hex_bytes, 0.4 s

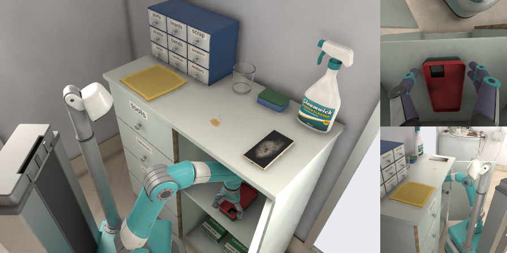R 141 978 626, 1 100 1, -70 0 72, 90, tips 0 -53 122, 10 51 123, -10 51 123. Camera 1478, 0 66 75, 100 1 0

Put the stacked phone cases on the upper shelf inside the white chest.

B267F770C80080080025F800800800800800800800800800
